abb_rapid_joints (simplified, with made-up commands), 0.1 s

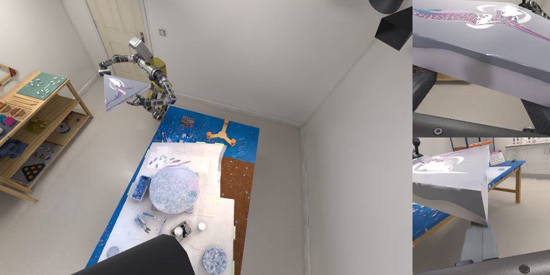R joints 60 60 -45 105 -53 41 -49, 503 -132 1119, 38 91 -15, 92 -37 8, 0. L joints 49 70 -28 90 -37 72 -65, 469 280 1117, 27 -93 -24, -96 -26 -6, 110. Torso joints 366. Base. Camera 979 1671 2489, -44 -34 -83, -70 71 7
T_ROB_R: MoveAbsJ [60.0,59.8,-45.2,105.2,-52.7,41.5,-48.8], v10, fine, tool0;
T_ROB_R: g_MoveTo 0.0;
T_ROB_L: MoveAbsJ [49.2,70.3,-28.0,89.7,-37.2,72.5,-64.8], v10, fine, tool0;
T_ROB_L: g_MoveTo 110.0;
Set_torso [366.4];
Set_base [0.0,0.0,0.0];

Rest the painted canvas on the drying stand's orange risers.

T_ROB_R: MoveAbsJ [60.0,59.9,-45.1,105.3,-52.7,41.4,-48.8], v50, fine, tool0;
T_ROB_R: g_MoveTo 0.3;
T_ROB_L: MoveAbsJ [49.1,70.5,-27.8,89.9,-37.1,72.3,-64.9], v40, fine, tool0;
Set_base [-2.7,0.0,-0.8];
